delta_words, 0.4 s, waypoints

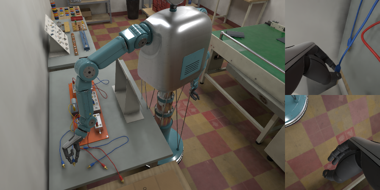R 522 1191 1289, 60 70 -39, -37 67 64, 25, tips 15 27 124, 21 67 125, 4 67 126. L -348 924 513, 16 75 -64, 94 8 34, 2, tips 15 -33 125, 16 -57 126, 7 -45 63. Base. Camera 1795, 1 67 75, 100 -2 0

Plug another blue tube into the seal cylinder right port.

R right 0 ccw 1 open 1t500500500i500500500m500500499 L right 32 down 38 near 43 tipnear 7 ccw 1 tipright 1 close 2t501488497i502512496m500500500 B500500500
